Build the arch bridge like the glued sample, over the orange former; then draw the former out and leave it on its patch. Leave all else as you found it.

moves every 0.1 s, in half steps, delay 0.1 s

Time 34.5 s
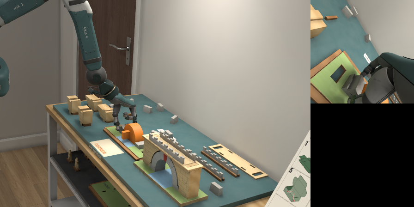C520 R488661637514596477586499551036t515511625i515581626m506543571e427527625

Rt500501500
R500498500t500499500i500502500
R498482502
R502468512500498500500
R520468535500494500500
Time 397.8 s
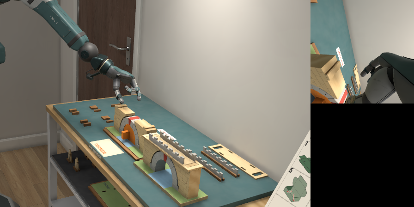C520 R489632640535574443589493546035t515512624i515581625m506543574e378541669

R471492599527504503500
R471496599527504503500
R473498598525504504500
R473498600525504504500
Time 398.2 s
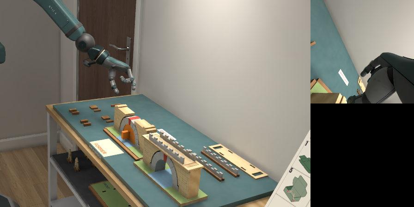C520 R483631662532584457590486540035t515512624i515581625m506543574e375532677

R471496601525504506500
R471498601525504506500
R473498600525504506500
R473498600524504508500
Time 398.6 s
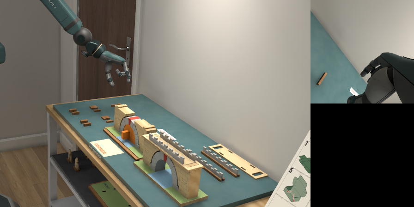C520 R477631684528592473592482534035t515512624i515581625m506543574e372527685

R471498601524504508500
R471498601524504508500
R471498601522504510500
R472500603522504510500
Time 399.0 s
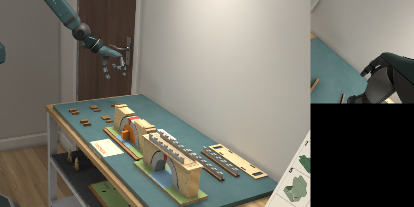C520 R471630706522597489594482528035t515512624i515581625m506543574e369524692

R472500603522504510500
R472500603520504511500
R472500603520504511500
R472498603521506513500
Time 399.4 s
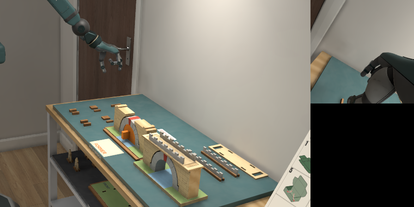C520 R464631728514599504596485522035t515512624i515581625m506543574e367523700

R471500601519506513500
R471502601519506513500
R473514598519506513500
R475530596517506513500
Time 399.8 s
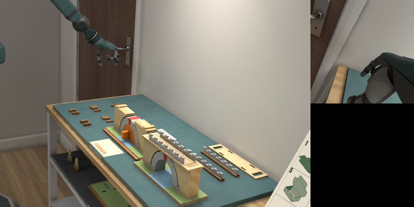C520 R458631751505598517598492516035t515512624i515581625m506543574e365524709

R478554579517510513500
R484580556517516513500
R490596536517518513500
R494600521515520514500
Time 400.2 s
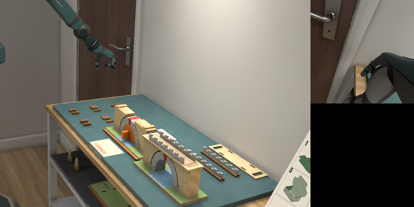C520 R454645766497596529600501506035t515512624i515581625m506543574e369532717

R494576513510516510500
R497536505
R500506500502502500500
hold
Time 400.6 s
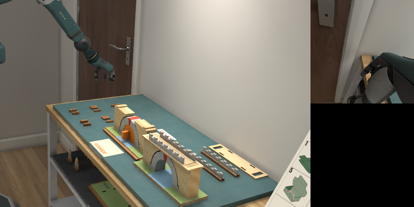C520 R453658769494593535600507498035t515512624i515581625m506543574e373543721

hold
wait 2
Rt500498501i500504501
Rt500490501i500512501
Rt500482500i500519500
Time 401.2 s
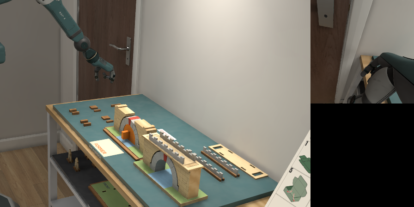C520 R453658769494593536600507498036t515511625i515582625m506543574e373543721

Rt500479498i500520498
hold
Rt500492498
hold
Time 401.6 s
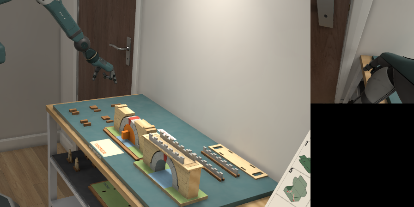C520 R453658769494593536600507498068t515490624i515603625m506543574e373543721

hold
hold
B502500500
B507500500
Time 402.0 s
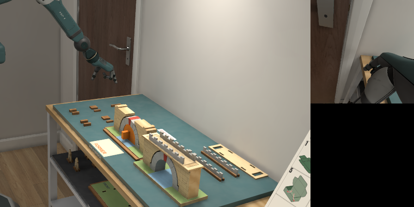C520 R453658769494593536600507498070t515488623i515603624m506543574e373543721

R500500498 B514500500
B521500500
B527500500
B532500500
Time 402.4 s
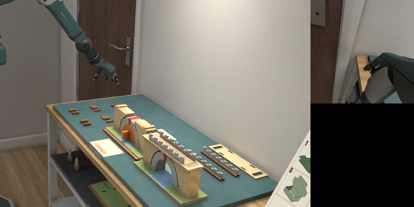C520 R456658762494593536600507498070t515488623i515603624m506543574e376543716

B538500500
B543500500
B548500500
B553500500
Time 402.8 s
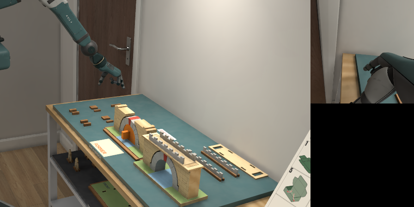C520 R465658747494593536600507498070t515488623i515603624m506543574e384543702

B557500501
B560500501
B564500500
B567500500
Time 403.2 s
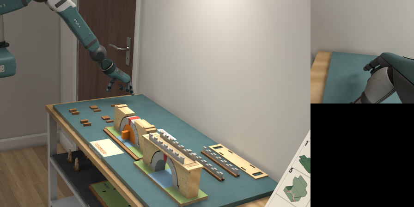C520 R477658726494593536600507498070t515488623i515603624m506543574e396543681

B569500500
B570500501
B572500501
B573500500
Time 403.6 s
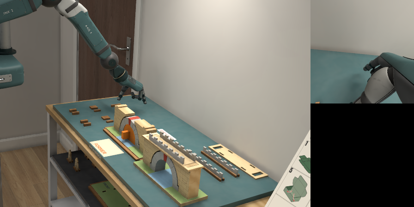C520 R493658699494593536600507498070t515488623i515603624m506543574e411543655

B573500500
B572500500
B572500501
B570500500
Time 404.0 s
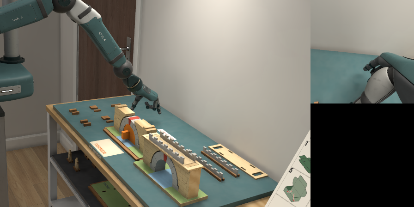C520 R506658675494593536600507498070t515488623i515603624m506543574e427543627

B569500500
B566500500
B564500501
B560500501
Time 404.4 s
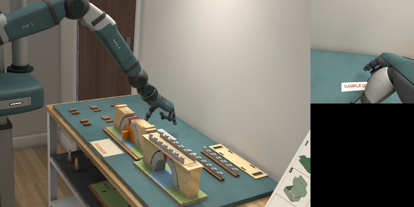C520 R523658646494593536600507498070t515488623i515603624m506543574e442543601

B556500500
B552500500
B547500500
B542500500
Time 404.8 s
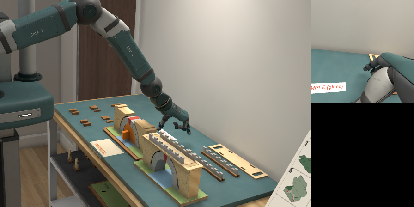C520 R535658625494593536600507498070t515488623i515603624m506543574e454543579

B537500500
B532500500
B526500500
B519500500
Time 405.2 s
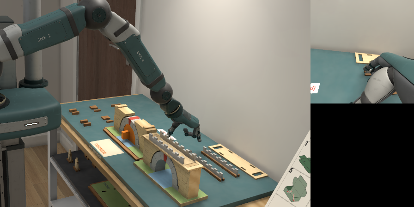C520 R543658611494593536600507498070t515488623i515603624m506543574e463543565

B513500500
B507500500
hold
hold
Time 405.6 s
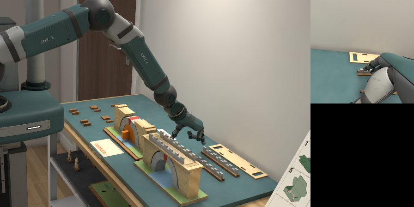C520 R545658607494593536600507498070t515488623i515603624m506543574e466543559

hold
hold
hold
hold
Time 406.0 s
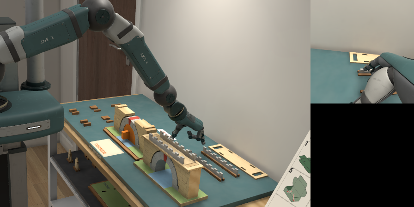C520 R545658607494593536600507498070t515488623i515603624m506543574e466543559

hold
hold
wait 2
R529504513
R560508526t500510502i500493501
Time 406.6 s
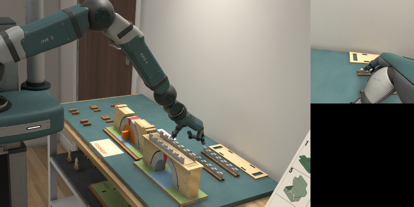C520 R546658608494593536600507498070t515488623i515603624m506543574e466543559

R577514533498500500500t500516501i500487501
R581514534t500516499
R574512529t500511495
R561514524500500498500t500510488i500494490
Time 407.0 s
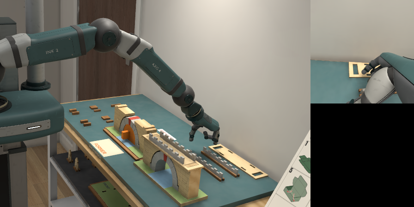C520 R562661615493593535600508498048t515504624i515590626m506543574e471559561

R539518515t500504494i500491486
R522520508t500503494i500496492
R509512503t500502496i500498495
Rt500505496i500499502m500500499
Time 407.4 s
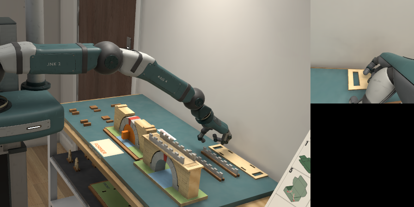C520 R570664618494594535600507498037t516510615i515583615m506543574e473575562

Rt500501497i500498497m500500501
Rt500503498i500498500m500500499
R500502500t500501499m500500497
R500510500t500499500i500501499m500501500
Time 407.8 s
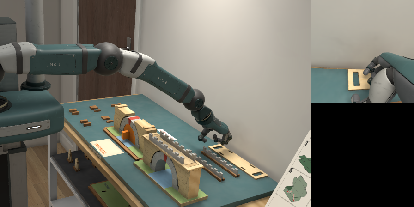C520 R570665618494594535600507498033t516514611i515581614m506543574e473576562

R500518498i500501498m500500501
R502518498
R500516498m500500501
R500512500
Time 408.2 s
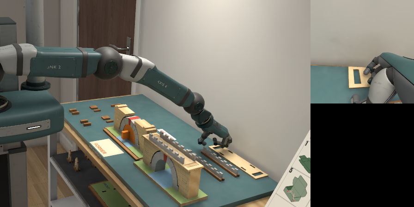C520 R570668618494594535600507498035t516513611i515581612m506543574e473579562

R498508502
R491504508
R484502515502500500500
R483502521502500500500
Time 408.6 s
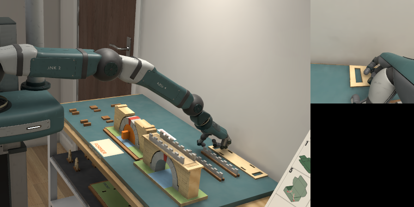C520 R569669619494593535600507498035t516513611i515581612m506544574e473581562

R482502524504500501500
R482502522
R483500521504500499500
R483500521504500499500
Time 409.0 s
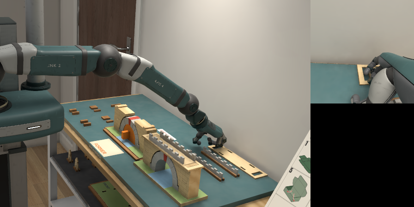C520 R566670623494592538600507499035t516513611i515582612m506544574e472578564

R482500522504500501500
R482502524
R482502522504500501500
R482502522
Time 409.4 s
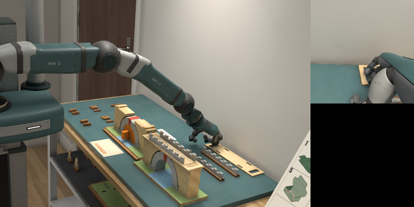C520 R562669628494591540600507499035t516513611i515582612m506544574e470576566

R480502524504500499500i500499500
R480502524504500499500
R482502522504500501500
R482502522504500501500
